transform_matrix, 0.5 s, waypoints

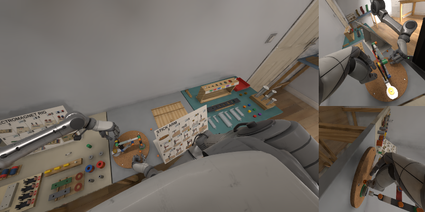R 347 24 42, 82 -22 -53, 25 97 -1, 8, tips 16 33 134, 16 68 136, 7 47 80, -11 44 71. L 467 130 214, -21 1 -98, 6 100 0, 11, tips 16 -37 134, 25 -64 136, 7 -64 135, -11 -65 131. Base. Head -24 52. Camera 124 -30 856, 56 -25 -79, -41 -91 0
right matrix: -0.516 0.248 0.820 0.347 0.123 0.969 -0.216 0.024 -0.848 -0.011 -0.530 0.042; gripper: 0.008; thumb: 0.016 0.033 0.134; index: 0.016 0.068 0.136; middle: 0.007 0.047 0.080; ring: -0.011 0.044 0.071
left matrix: -0.976 0.062 -0.210 0.467 0.061 0.998 0.010 0.130 0.210 -0.003 -0.978 0.214; gripper: 0.011; thumb: 0.016 -0.037 0.134; index: 0.025 -0.064 0.136; middle: 0.007 -0.064 0.135; ring: -0.011 -0.065 0.131
base: 0.000 0.000 0.000
head: -0.420 0.908

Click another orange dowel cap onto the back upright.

right matrix: -0.639 0.124 0.759 0.366 0.081 0.992 -0.093 0.010 -0.765 0.002 -0.644 0.037; gripper: 0.011; thumb: 0.015 0.032 0.134; index: 0.016 0.070 0.136; middle: 0.006 0.047 0.080
left matrix: -0.976 0.062 -0.210 0.467 0.061 0.998 0.011 0.130 0.210 -0.002 -0.978 0.214; thumb: 0.017 -0.037 0.134
